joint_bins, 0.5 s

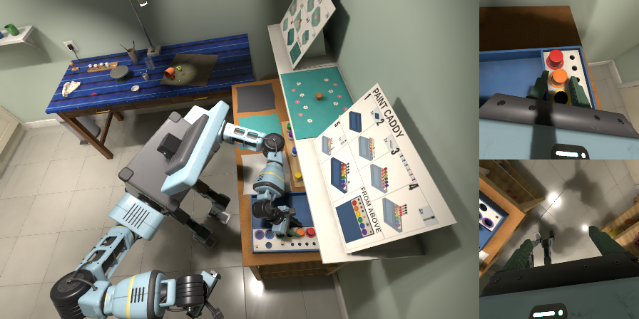R joints 8 131 37 105 126 -84 35, 469 -334 233, 0 0 -100, 0 -100 0, 110. L joints 117 16 -87 94 39 -91 87, 644 50 81, 69 15 -71, 19 -98 -3, 40. Torso joints 305. Base. Camera 672 -261 1127, -35 41 -84, 87 48 -12

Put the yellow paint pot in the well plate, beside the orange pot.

128 128 128 128 128 128 128 255 128 177 144 183 161 103 136 101 127 128 128 128
